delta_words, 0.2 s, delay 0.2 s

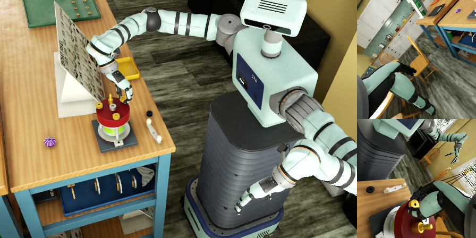R -121 1027 1059, 0 100 0, 75 0 -66, 16, tips 12 25 104, 21 52 105, 5 55 105. L 278 940 584, 0 100 0, 92 0 39, 81, tips 13 10 103, 18 -89 104, 3 -90 105. Base. Camera 1188, 6 73 68, 100 -8 0

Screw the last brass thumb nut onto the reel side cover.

R down 4 away 1 cw 1 close 16t504525490i497487495m500487494 L away 1 tipaway 0 B500500500
